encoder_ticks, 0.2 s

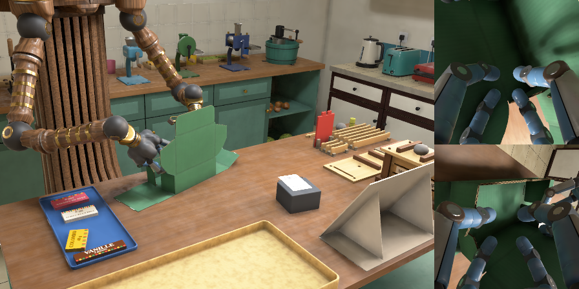R joints 56 38 -74 99 81 -85 -19, 629 -78 108, -5 74 -67, 64 54 55, 52, tips 0 -35 179, 36 0 179, 0 36 179, -36 0 179. L joints 76 32 -101 121 31 -59 50, 673 88 104, 63 -46 -63, -78 -32 -54, 37, tips 0 28 179, 28 0 179, 0 -28 179, -27 0 179. Torso joints 368. Base. Camera 1764 -1063 807, -61 69 -39, 75 67 2
2681,2477,1203,3177,2970,1084,1832,52,0,-35,179,36,0,179,0,36,179,-36,0,179,2918,2417,894,3421,2400,1380,2616,37,0,28,179,28,0,179,0,-28,179,-27,0,179,368,0,0,2048

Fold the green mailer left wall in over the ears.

2673,2474,1210,3160,2959,1104,1854,53,0,-37,180,36,0,179,0,37,179,-36,0,179,2920,2416,891,3399,2417,1397,2607,36,0,28,178,28,0,178,0,-28,178,-74,16,186,367,0,0,2048
